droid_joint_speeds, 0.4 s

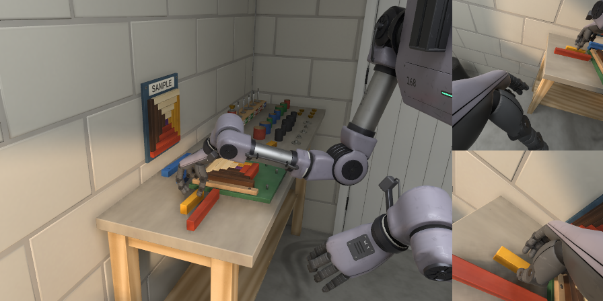R joints 12 -4 94 -21 -72 27, 540 -294 891, 0 0 -100, 89 -46 0, 29, tips 15 25 124, 22 70 126, 5 69 125, -11 40 66, -27 37 60. L joints -34 12 135 -145 70 -153, 237 68 930, -19 -63 -75, -96 -5 28, 96, tips 15 12 123, 26 -105 124, 5 -106 125, -16 -106 122, -40 -102 103. Torso joints 760. Base. Camera 514 675 1387, -7 -93 -36, -100 6 2

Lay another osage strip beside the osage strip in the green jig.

[-0.02, 0.01, -0.11, 0.01, 0.13, 0.03, 0.70, 0.000, 0.000, 0.000, 0.000, 0.000, 0.000, 0.000, 0.000, 0.000, 0.000, 0.000, 0.000, 0.000, 0.000, 0.000, 0.00, 0.00, 0.00, 0.00, 0.00, 0.00, 0.00, 0.000, 0.000, 0.000, 0.000, 0.000, 0.000, 0.000, 0.000, 0.000, 0.000, 0.000, 0.000, 0.000, 0.000, 0.000, 0.000, 0.000, 0.000, 0.000]
